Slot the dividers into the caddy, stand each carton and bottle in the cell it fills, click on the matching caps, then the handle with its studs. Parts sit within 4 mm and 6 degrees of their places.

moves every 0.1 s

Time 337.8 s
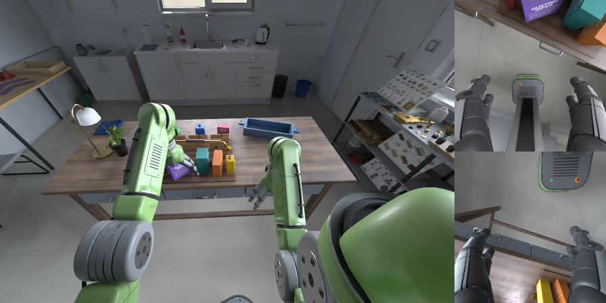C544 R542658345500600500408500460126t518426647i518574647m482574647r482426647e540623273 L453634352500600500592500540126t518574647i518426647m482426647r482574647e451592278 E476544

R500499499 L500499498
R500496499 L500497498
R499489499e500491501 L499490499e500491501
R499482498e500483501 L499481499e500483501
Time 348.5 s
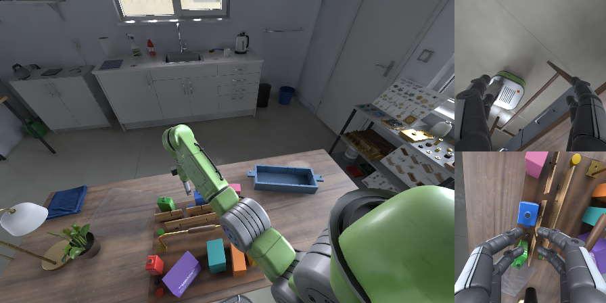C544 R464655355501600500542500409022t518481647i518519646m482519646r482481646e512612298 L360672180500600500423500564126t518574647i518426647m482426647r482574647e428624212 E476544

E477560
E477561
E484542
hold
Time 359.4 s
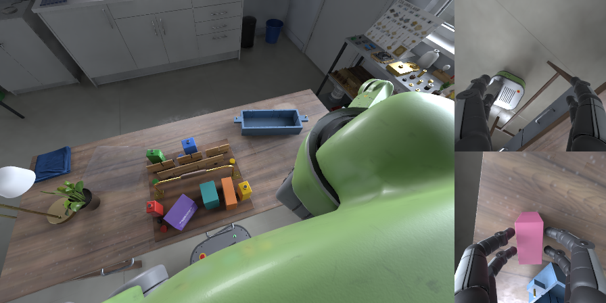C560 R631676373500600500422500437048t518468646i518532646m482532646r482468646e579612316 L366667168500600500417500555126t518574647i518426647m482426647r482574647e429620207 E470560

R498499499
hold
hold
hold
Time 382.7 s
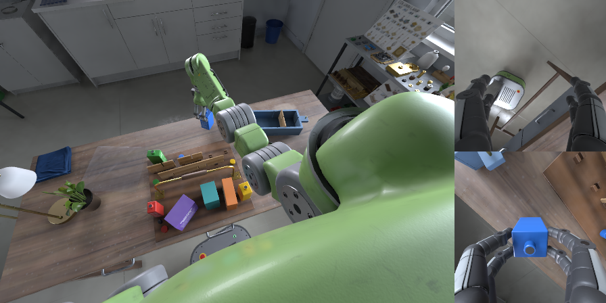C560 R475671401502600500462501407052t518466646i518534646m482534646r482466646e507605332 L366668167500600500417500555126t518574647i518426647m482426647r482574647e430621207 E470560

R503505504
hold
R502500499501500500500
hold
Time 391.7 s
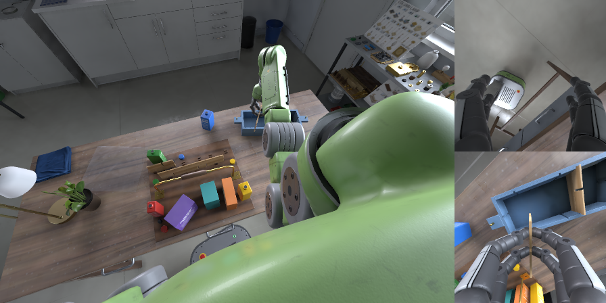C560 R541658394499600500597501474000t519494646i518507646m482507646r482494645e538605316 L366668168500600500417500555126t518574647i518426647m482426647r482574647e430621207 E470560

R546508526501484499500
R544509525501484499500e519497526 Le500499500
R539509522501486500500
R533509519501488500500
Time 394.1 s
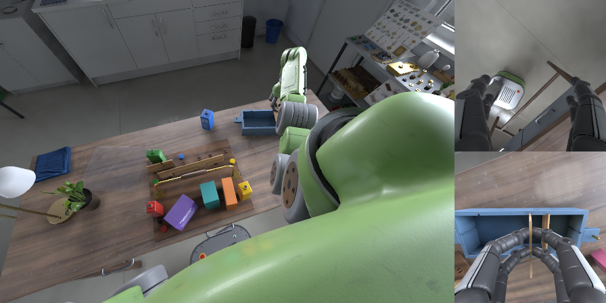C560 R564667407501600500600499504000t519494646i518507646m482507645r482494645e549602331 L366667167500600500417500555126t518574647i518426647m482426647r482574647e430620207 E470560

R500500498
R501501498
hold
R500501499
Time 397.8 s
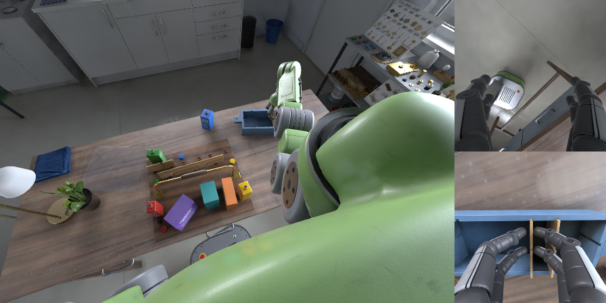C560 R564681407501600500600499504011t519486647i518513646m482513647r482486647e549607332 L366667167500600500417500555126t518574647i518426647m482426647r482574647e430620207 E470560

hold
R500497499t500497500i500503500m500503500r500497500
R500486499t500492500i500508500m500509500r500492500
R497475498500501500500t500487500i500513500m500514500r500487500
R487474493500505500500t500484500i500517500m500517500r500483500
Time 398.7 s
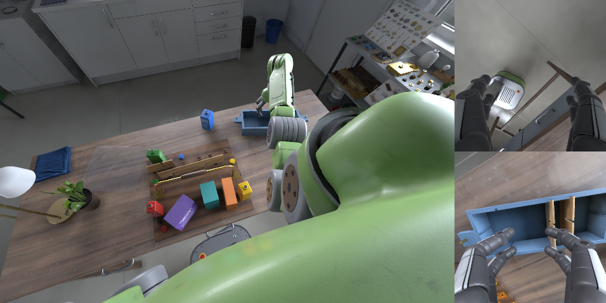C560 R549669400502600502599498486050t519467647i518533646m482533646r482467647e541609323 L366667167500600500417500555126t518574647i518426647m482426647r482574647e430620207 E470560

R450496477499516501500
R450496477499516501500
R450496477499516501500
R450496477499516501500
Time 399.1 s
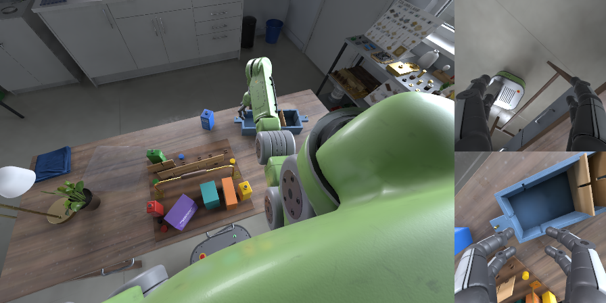C560 R527667391501600501593499463051t519467647i518533646m482533646r482466647e533613314 L366667168500600500417500555126t518574647i518426647m482426647r482574647e430620207 E470560

R449496477499516501500
R450495477499516501500
R450495477499516501500
R451495478500516501500
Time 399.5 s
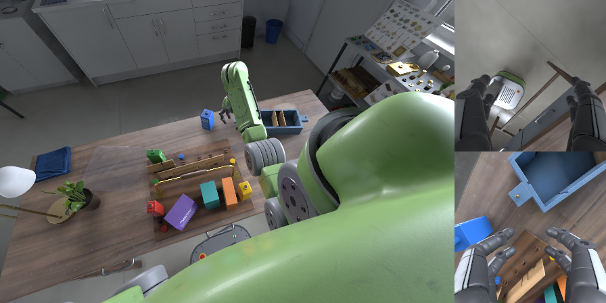C560 R505665382501600500581499442051t519467647i518533646m482533646r482466647e526615308 L366667168500600500417500555126t518574647i518426647m482426647r482574647e430620207 E470560

R451495478500515501500
R451496478499515501500
R451496477499516501500
R451495478500516501500
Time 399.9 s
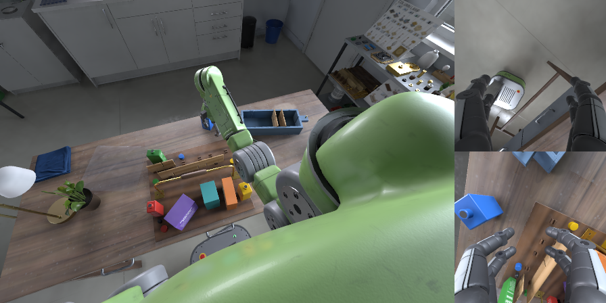C560 R483663372501600500565500424051t519467647i518533646m482533646r482466647e518617305 L366667168500600500417500555126t518574647i518426647m482426647r482574647e430620207 E470560

R451495478500516501500
R452495478500515501500
R452495477499515501500
R452494477499516501500
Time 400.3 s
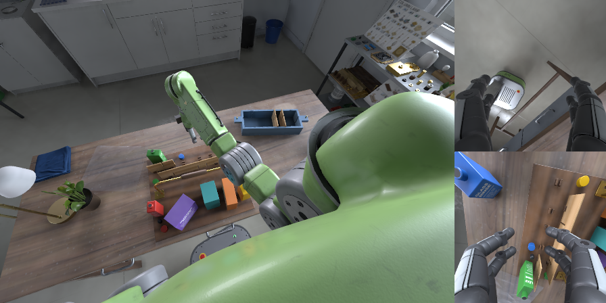C560 R462661363501600500546500411051t519467647i518533646m482533646r482466647e509617305 L366667168500600500417500555126t518574647i518426647m482426647r482574647e430620207 E470560

R452494478500516501500
R452495478500516501500
R452495478500516501500
R452495478500515501500
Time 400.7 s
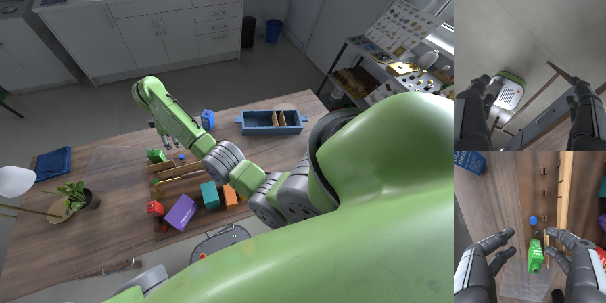C560 R440660354501600500523500403051t519467647i518533646m482533646r482466647e496615305 L366667168500600500417500555126t518574647i518426647m482426647r482574647e430620207 E470560

R455496479500514501500
R461501482501513502500
R469508486501511502500
R481514491500507501500
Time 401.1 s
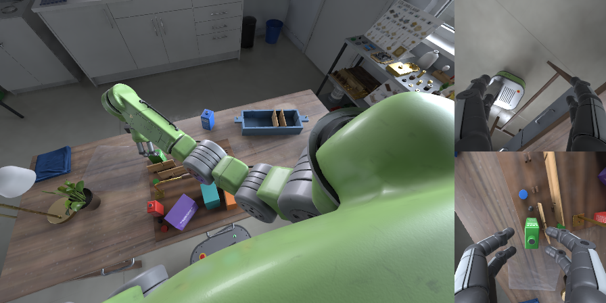C560 R423661346501600500504500400051t519467647i518533646m482533646r482466647e486613304 L367667168500600500417500555126t518574647i518426647m482426647r482574647e431620208 E470560

R491515496500503501500
R498510499
hold
hold
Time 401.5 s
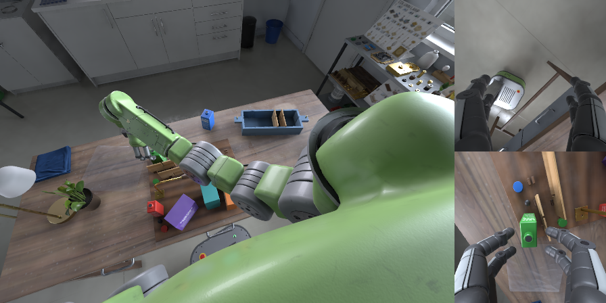C560 R420665345500600500501500400051t519467647i518533646m482533646r482466647e484614303 L367667168500600500417500555126t518574647i518426647m482426647r482574647e431620207 E470560

hold
hold
hold
R503500501
hold
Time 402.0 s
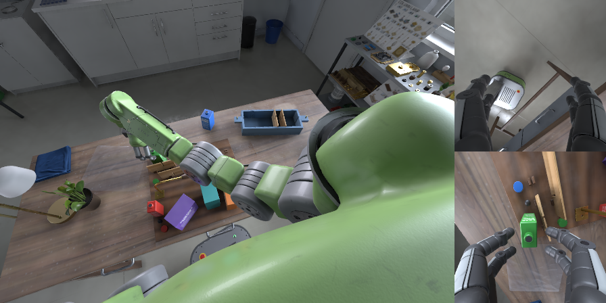C560 R420665345500600500501500400051t519467647i518533646m482533646r482466647e484614304 L366667168500600500417500555126t518574647i518426647m482426647r482574647e431620207 E470560

hold
hold
R502508500
R501516501
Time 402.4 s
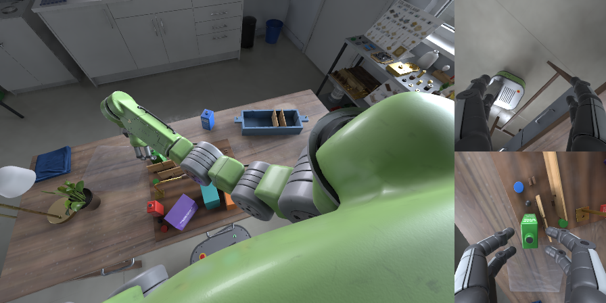C560 R420666345500600500501500400051t519467647i518533646m482533646r482466647e484615304 L366667168500600500417500555126t518574647i518426647m482426647r482574647e431620207 E470560

R501517501
R501513500
R502508499
R502502499500499501500
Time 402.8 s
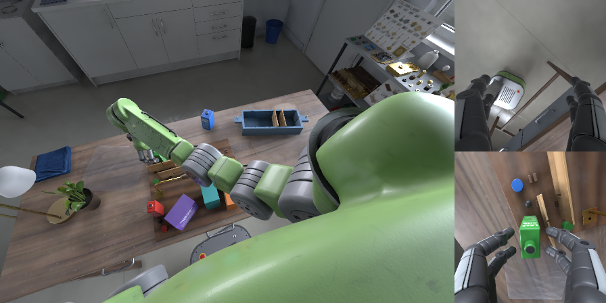C560 R420673345500600500501500400051t519467647i518533646m482533646r482466647e485617303 L366667168500600500417500555126t518574647i518426647m482426647r482574647e431620207 E470560

hold
Rt500503500i500498500m500497500r500503500
Rt500509500i500492500m500492500r500509500
R501499500t500512500i500488500m500488500r500512500
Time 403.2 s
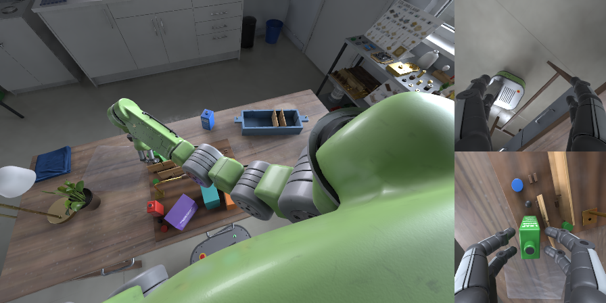C560 R420673345500600500502500400045t519470647i518531646m482531647r482469647e485617304 L366667168500600500417500555126t518574647i518426647m482426647r482574647e431620207 E470560

Rt500511500i500488500m500488500r500512500
Rt500506500i500495500m500495500r500506500
Rt500502499r500502499
Rt500507497i500490497m500491497r500509497
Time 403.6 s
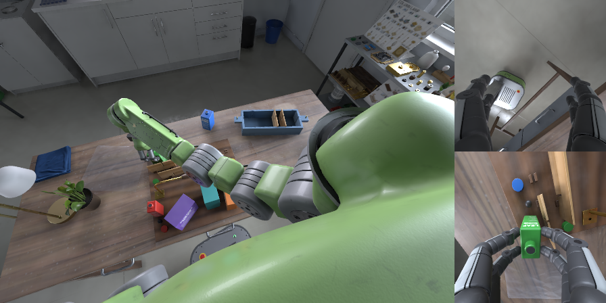C560 R420673346500600500502500400030t519478647i518524647m482524647r482477647e485617304 L366667168500600500417500555126t518574647i518426647m482426647r482574647e431620207 E470560

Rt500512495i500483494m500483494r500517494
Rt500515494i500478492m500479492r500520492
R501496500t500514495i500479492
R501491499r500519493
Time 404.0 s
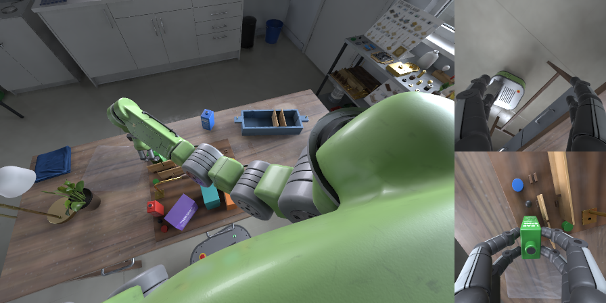C560 R420672345500600500502500400028t519480646i518523646m482522646r482479646e485617304 L366667168500600500417500555126t518574647i518426647m482426647r482574647e431620207 E470560

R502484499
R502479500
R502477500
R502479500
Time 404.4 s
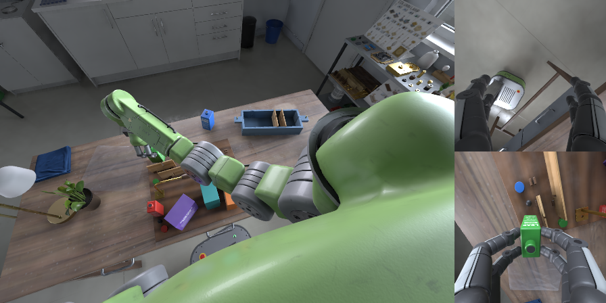C560 R420663346499600500502500400028t519479646i518523646m482522646r482479646e485614304 L366667168500600500417500555126t518574647i518426647m482426647r482574647e431620207 E470560

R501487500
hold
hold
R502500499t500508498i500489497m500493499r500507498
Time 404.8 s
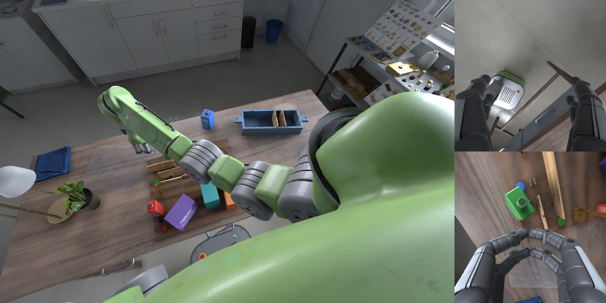C560 R420661346500600500502500400000t519492642i518505640m482506641r482494641e484613304 L366667168500600500417500555126t518574647i518426647m482426647r482574647e431620207 E470560

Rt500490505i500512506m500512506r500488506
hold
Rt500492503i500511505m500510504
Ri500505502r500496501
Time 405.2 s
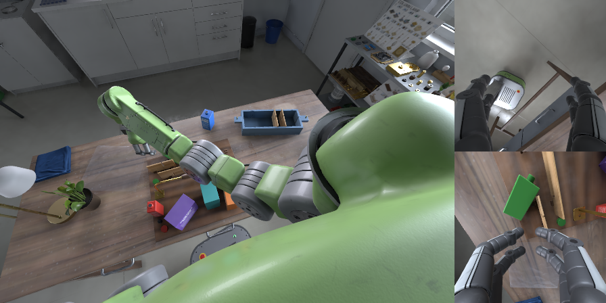C560 R420661345500600500502500400019t519482647i518517646m482517647r482483647e484613304 L366667168500600500417500555126t518574647i518426647m482426647r482574647e431620207 E470560

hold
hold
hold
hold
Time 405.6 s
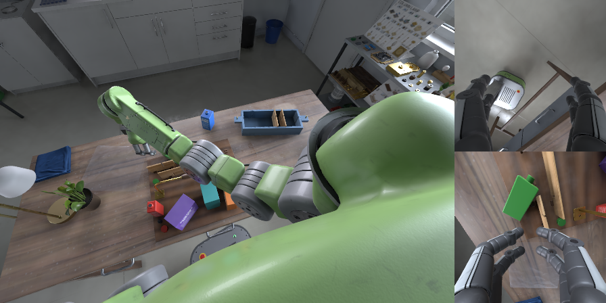C560 R420661345500600500502500400020t519482647i518518647m482518647r482482647e484613304 L366667168500600500417500555126t518574647i518426647m482426647r482574647e431620207 E470560

R506503496500496500500
R511508493500492500500
R515512489500489500500
R517514487500487500500
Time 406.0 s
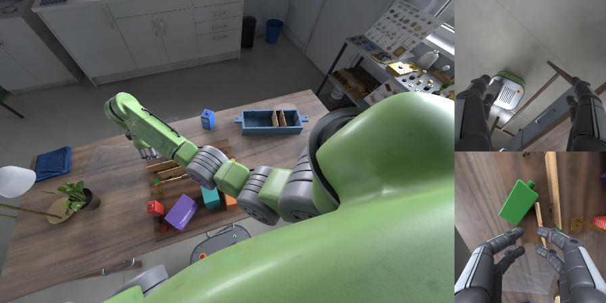C560 R425665342500600500515500401020t519482647i518518647m482518647r482482647e488616301 L366667168500600500417500555126t518574647i518426647m482426647r482574647e431620207 E470560

R517515488500487500500
R515514490500489500500
R511513493500492500500
R507512495500494500500
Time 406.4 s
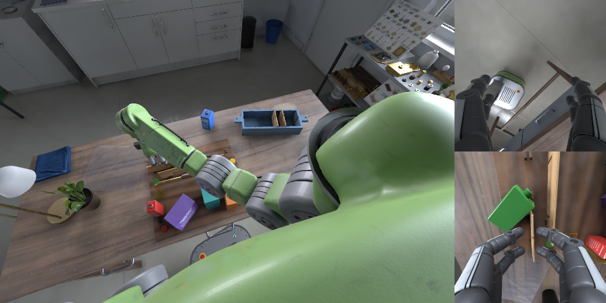C560 R429672338499600500529500404020t519482647i518518647m482518647r482482647e493622298 L366667168500600500417500555126t518574647i518426647m482426647r482574647e430620208 E470560

R504507497
hold
hold
hold
R502508499500501499500t500501500i500499500m500499500r500501500
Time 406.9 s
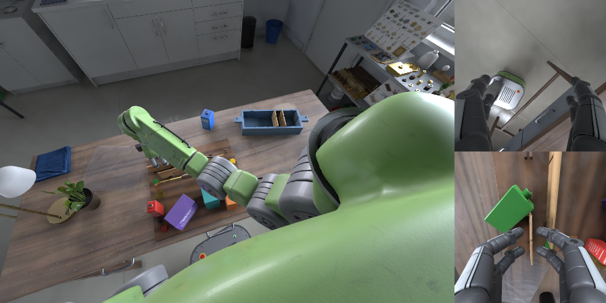C560 R430673338500600500531500405020t519482647i518518647m482518647r482482647e494623297 L366667168500600500417500555126t518574647i518426647m482426647r482574647e430620207 E470560

R502516498
R501517498
R501513499
R501508499
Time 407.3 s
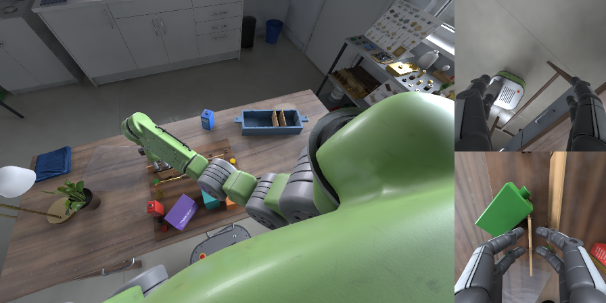C560 R430680337501600500530500405018t519483647i518517647m482517647r482483647e495626296 L366667168500600500417500555126t518574647i518426647m482426647r482574647e431620207 E470560

hold
hold
Rt500503500i500497500m500497500r500503500
Rt500505500i500495500m500495500r500505500
Rt500505500i500495500m500495500r500505500
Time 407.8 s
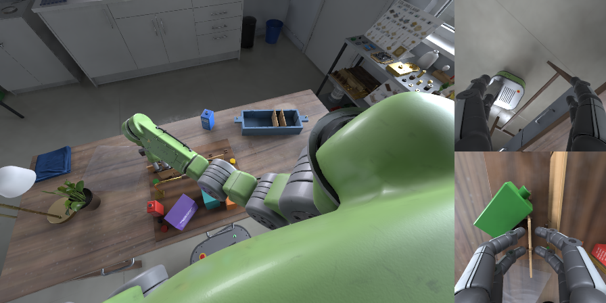C560 R430680337501600500530500405013t519486647i518515647m482514647r482485647e495626296 L366667168500600500417500555126t518574647i518426647m482426647r482574647e430620208 E470560

Rt500505500i500495500m500495500r500505500
Rt500505500i500495500m500495500r500505500
Rt500505500i500495500m500495500r500505500
Rt500505500i500495500m500494500r500505500
